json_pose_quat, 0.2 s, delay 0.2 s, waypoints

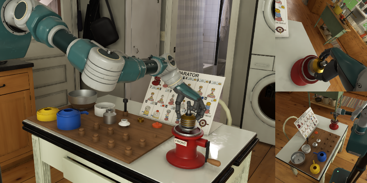R 413 -578 957, -2 -1 -100, 52 -85 0, 54, tips 15 13 125, 24 81 125, 6 81 126, -10 41 61, -21 40 55. Camera -517 -962 1329, 80 53 -27, 56 -83 2
{"arm": {"position": [0.413, -0.578, 0.957], "rotation": [0.001, 0.963, 0.270, -0.012], "gripper": 0.054, "thumb": [0.015, 0.013, 0.125], "index": [0.024, 0.081, 0.125], "middle": [0.006, 0.081, 0.126], "ring": [-0.010, 0.041, 0.061], "little": [-0.021, 0.040, 0.055]}}

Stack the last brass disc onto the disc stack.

{"arm": {"position": [0.417, -0.572, 0.999], "rotation": [0.002, 0.964, 0.266, -0.012], "gripper": 0.064, "thumb": [0.015, 0.006, 0.125], "index": [0.024, 0.088, 0.125], "middle": [0.006, 0.088, 0.126], "ring": [-0.010, 0.041, 0.063], "little": [-0.021, 0.040, 0.056]}}
